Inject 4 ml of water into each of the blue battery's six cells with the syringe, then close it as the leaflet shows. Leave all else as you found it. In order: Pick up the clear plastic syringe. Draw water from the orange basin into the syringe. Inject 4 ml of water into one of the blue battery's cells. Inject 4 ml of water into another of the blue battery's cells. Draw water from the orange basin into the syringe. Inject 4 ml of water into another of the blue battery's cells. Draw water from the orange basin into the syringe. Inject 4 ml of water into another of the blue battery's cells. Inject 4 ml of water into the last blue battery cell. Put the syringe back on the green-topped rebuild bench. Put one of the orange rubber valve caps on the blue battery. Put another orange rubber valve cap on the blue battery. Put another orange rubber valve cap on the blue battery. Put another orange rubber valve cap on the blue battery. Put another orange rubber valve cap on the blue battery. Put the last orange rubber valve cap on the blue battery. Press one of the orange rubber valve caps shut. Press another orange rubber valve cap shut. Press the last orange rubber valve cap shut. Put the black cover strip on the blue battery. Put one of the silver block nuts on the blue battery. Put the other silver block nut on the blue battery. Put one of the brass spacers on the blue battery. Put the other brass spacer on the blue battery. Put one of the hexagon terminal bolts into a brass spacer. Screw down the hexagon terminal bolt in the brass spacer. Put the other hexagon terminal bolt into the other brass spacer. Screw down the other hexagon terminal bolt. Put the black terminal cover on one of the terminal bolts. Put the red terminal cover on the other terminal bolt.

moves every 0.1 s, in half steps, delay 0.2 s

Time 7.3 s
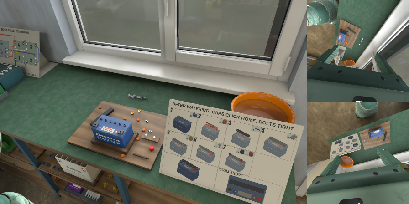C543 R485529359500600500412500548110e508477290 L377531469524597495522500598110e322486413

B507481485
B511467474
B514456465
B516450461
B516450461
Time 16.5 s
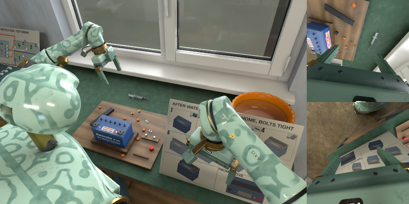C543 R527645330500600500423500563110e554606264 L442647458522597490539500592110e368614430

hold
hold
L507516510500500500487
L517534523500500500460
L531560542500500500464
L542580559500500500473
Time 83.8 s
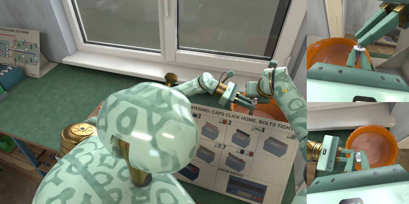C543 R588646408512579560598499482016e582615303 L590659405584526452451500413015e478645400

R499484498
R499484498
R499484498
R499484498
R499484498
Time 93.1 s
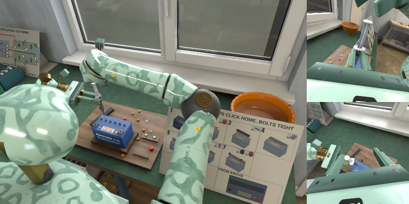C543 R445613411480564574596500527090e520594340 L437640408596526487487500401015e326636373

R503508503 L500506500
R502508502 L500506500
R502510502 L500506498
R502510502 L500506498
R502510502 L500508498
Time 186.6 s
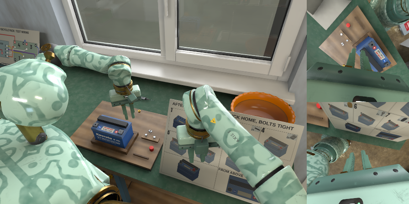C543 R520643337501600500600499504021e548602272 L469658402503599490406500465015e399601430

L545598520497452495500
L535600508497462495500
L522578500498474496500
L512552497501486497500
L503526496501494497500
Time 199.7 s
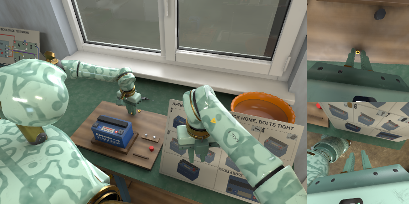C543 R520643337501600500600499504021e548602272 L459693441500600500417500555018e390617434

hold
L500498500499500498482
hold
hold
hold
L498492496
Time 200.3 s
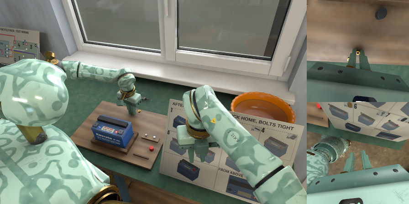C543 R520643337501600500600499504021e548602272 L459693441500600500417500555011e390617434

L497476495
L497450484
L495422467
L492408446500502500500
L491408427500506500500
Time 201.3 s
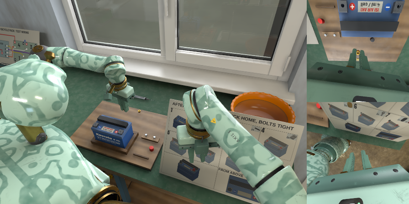C543 R520643337501600500600499504021e548602272 L456662412502600501420501560011e385599432

L488512401
L492526428498504501500
L496528460
L498520481
L499510494
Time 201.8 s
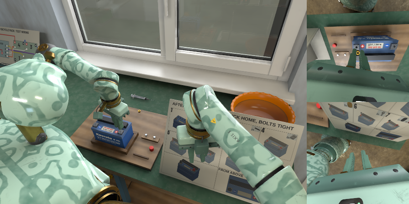C543 R520643337501600500600499504021e548602272 L453664390501600500422501563011e393600431

L499502498
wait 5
L500500500
L500502500
L502504499
L503504501
L500504500
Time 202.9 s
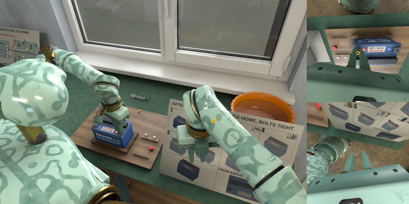C543 R520643337501600500600499504021e548602272 L453666390501600500422501563011e394601431

L500504500
hold
hold
L499502498500500500510
L499502498500500500508
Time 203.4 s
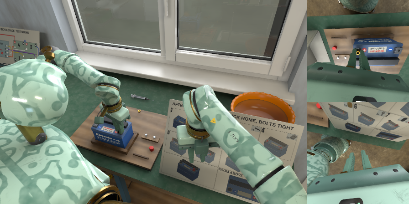C543 R520643337501600500600499504021e548602272 L453667390501600500422501563010e394601431

L500500500
hold
hold
L499492498
L498484501
L499470507
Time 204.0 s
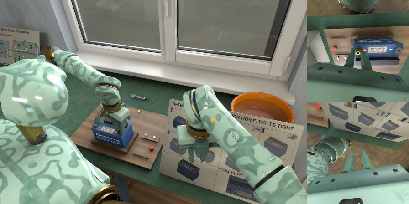C543 R520643337501600500600499504021e548602272 L454667390501600500422501563018e394601431

L504462518500498500500
L513472545
L517490572500496500500
L522514592500494500500
L524532601501494502500
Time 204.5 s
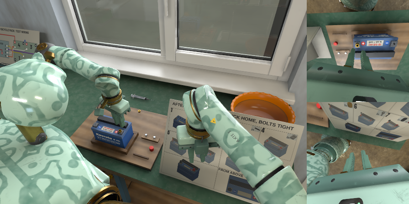C543 R520643337501600500600499504021e548602272 L455660397501600500421501562018e390598431

L526546605
L527552602502496499500
L525558599502494499500
L524562595502494499500
L521560585502496499500
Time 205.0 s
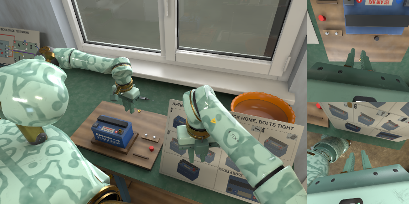C543 R520643337501600500600499504021e548602272 L462671425500600499418500558018e392605432

L519554571502496499500
L514540547
L506526526
L503512510
hold
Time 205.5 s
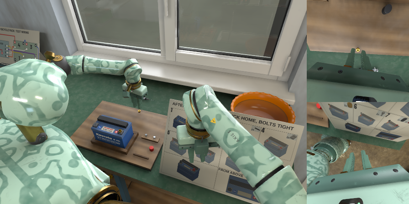C543 R520643337501600500600499504021e548602272 L467685444500600499416500555018e398613432

hold
hold
hold
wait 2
L499514498
L499530498
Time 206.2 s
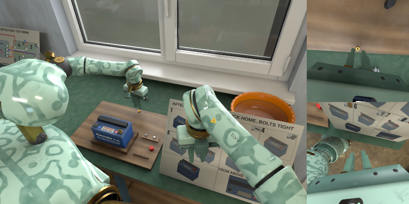C543 R520643337501600500600499504021e548602272 L467686444500600500416500555018e398614432

L499534498
L500526500
L499514498
hold
hold
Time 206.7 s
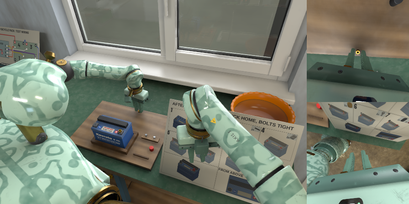C543 R520643337501600500600499504021e548602272 L467693444500600500416500555018e399618432

hold
L500498500502502499482
hold
L500498500500500500500
hold
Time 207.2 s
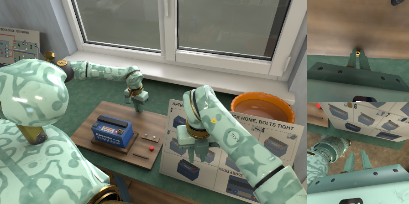C543 R520643337501600500600499504021e548602272 L468693444500600500417500556011e399617432

L496494497500498500500
L492486493500496500500
L481468483500492500500
L466450467500486500500
L452436452500482500500
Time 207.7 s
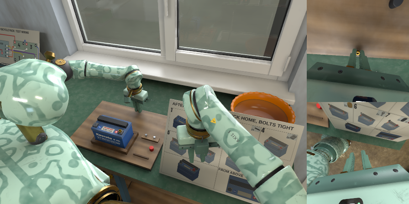C543 R520643337501600500600499504021e548602272 L466689442500600501415500553011e396615433

L443430441499482503500
L436428436499484503500
L432430433498486501500
L430434429498486501500
L428438428499486503500
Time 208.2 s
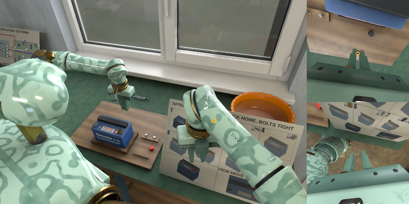C543 R520643337500600500600500504021e548602272 L450671427501600502408500539011e379604434

L424448426497484504500
L423462424496482502500
L429486430498482501500
L441514442498482501500
L460530459499484503500
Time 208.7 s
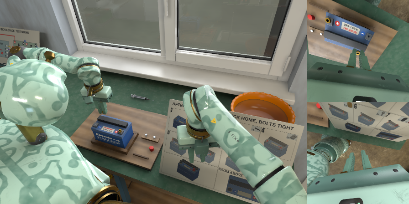C543 R520643337500600500600500504021e548602272 L431660408501600501403500524011e362600432

L478530477499488503500
L490520489498494501500
hold
hold
L500500500
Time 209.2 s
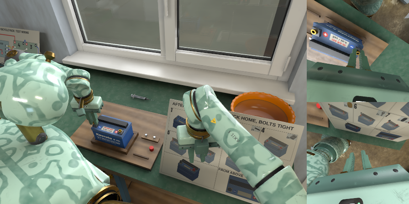C543 R520643337501600500600499504021e548602272 L425665402500600500401500516011e359603432

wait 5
L502502499
L502504499
L502504499
L500504500
L499504498
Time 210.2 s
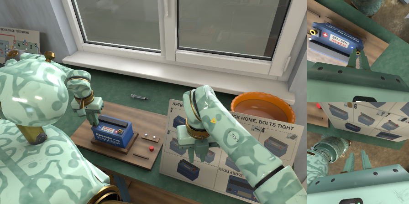C543 R520643337501600500600499504021e548602272 L425666402500600501401500516011e360604432

L499502498
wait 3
L500498500502500499510
L500498500502500499507
hold
hold
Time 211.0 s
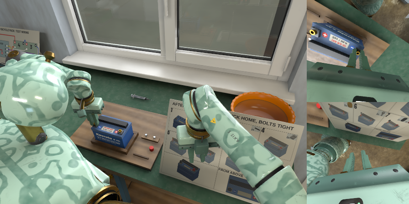C543 R520643337501600500600499504021e548602272 L426667402500600501401500516021e360604432

hold
L499492498
L499484498500496500500
L504474498500478500500
L513470500500458500500
L530472499498436501500
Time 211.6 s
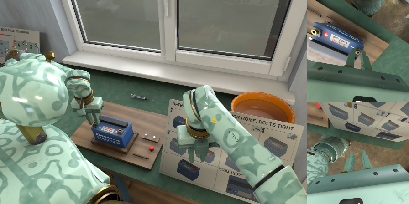C543 R520643337501600500600499504021e548602272 L426664402500600501401500512018e360603432

L546476498499422498500
L564480498499416498500
L577482498499414498500
L590488499499412498500
L598496500499412498500
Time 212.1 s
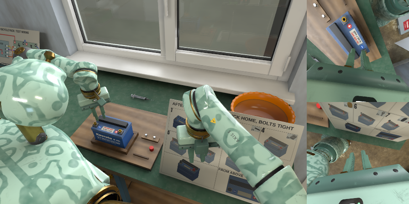C543 R520643337501600500600499504021e548602272 L438658402500600500415500448018e375601433

L597510498500414500500
L595522499501416497500
L590540499501420497500
L580558499501430497500
L564578500501454497500
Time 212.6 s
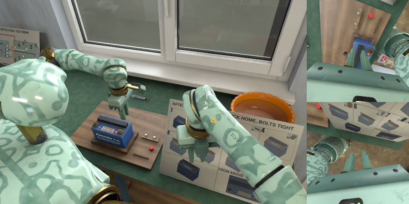C543 R520643337501600500600499504021e548602272 L464660402499600500480500402018e400606430

L547588502501478497500
L525574501501492497500
L510550502
L503526501
hold
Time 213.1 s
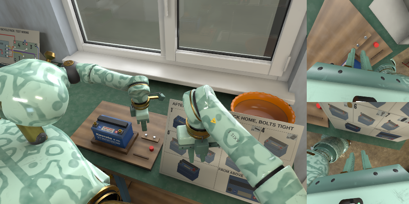C543 R520643337501600500600499504021e548602272 L477680401500600500511500401018e410619428

L499500498502500499500
hold
L498500501
hold
hold
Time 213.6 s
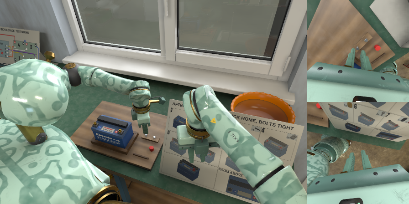C543 R520643337501600500600499504021e548602272 L477682401500600500511500401018e410620427

hold
L499508498
L500516500
L498524501
L498528501
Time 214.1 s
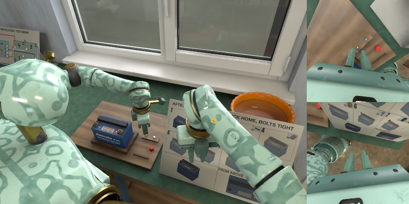C543 R520643337501600500600499504021e548602272 L477684402500600500511500401018e410621427

L498524501
L500514500
L499506498
hold
hold
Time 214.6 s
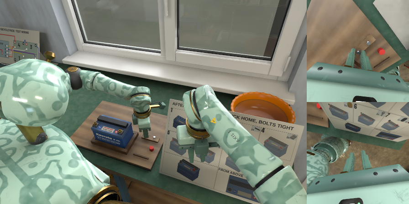C543 R520643337501600500600499504021e548602272 L477689402500600500511500401018e410624427

L500498500
L500498500498500501482
hold
hold
hold
hold
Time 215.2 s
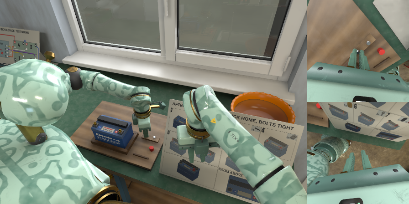C543 R520643337501600500600499504021e548602272 L477689402500600500511500401009e410624427

L500492500
L500484500
L495466498
L488446494
L479424488500492500500
L471408485500482500500
L464400482499460503500
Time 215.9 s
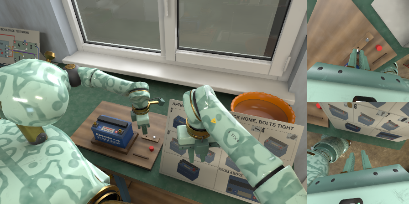C543 R520643337501600500600499504021e548602272 L476680401500600500512500401009e408617428

L462400481499438503500
L459406480499424503500
L458414478499418503500
L459428480498416501500
L461444479498416501500
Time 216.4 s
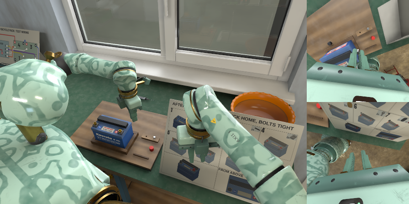C543 R520643337500600500600500504021e548602272 L466654396500600500559500419009e401605430

L462472481499420503500
L464504482499430503500
L471544485501452502500
L478572491501474502500
L486568494498488501500
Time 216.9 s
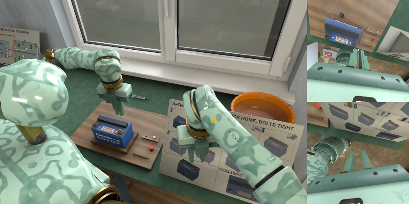C543 R520643337501600500600500504021e548602272 L456646391500600500597500477009e397608432

L494548496
L497524499
L499506498
hold
hold
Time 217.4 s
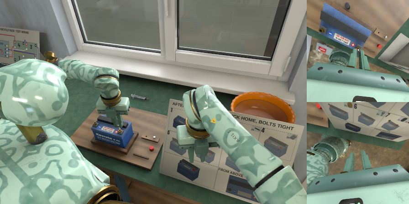C543 R520643337501600500600499504021e548602272 L453660390500600499599500486009e395615433

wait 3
L500500500
L498504501
L498506501
L500506500
L499508498
L499508498
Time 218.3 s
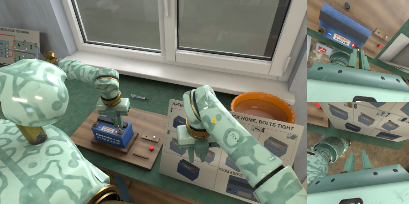C543 R520643337501600500600499504021e548602272 L453661390500600499599500485009e395616433

L500508500502500499500
L499510498
L499510498
L497508499
L498506501
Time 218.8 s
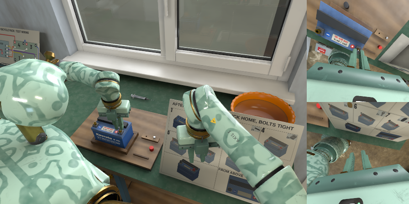C543 R520643337501600500600499504021e548602272 L454663390500600500599500485009e395618433

hold
hold
L500500500500548500500
L500502500500598500500
L499502498502614499500e501478497
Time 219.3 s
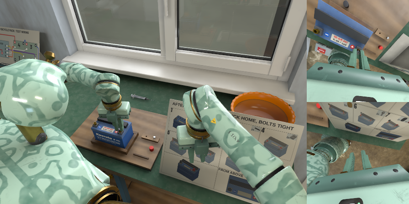C543 R520643337501600500600499504021e548602272 L453664390500600500598500480009e395617433

L499502498502614499500
L499502498500614500500
L499502498500616500500
L499502498500616500500
L499502498500614500500
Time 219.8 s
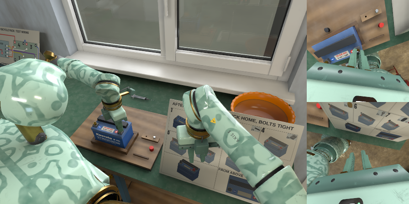C543 R520643337501600500600499504021e548602272 L454664390500600500530500405009e395610432

L499502498500614500500
L499502498500616500500
L500502500500616500500
L500502500500614500500
L500502500502614499500
